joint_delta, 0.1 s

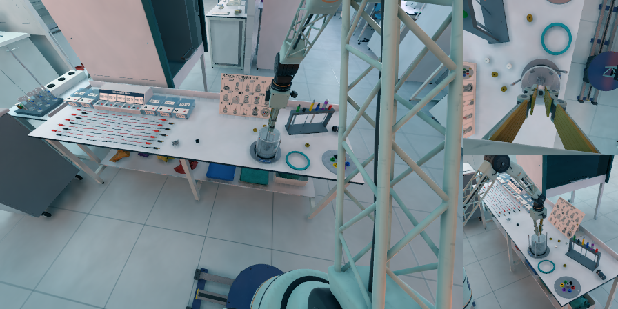R joints -10 43 101 0 36 98, 812 134 224, 1 0 -100, -100 -3 -1, 19. Torso joints 241. Base. Camera 55 224 865, 62 11 -78, 18 -98 0

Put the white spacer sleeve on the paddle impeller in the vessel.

R500504500500497500481 B500500500
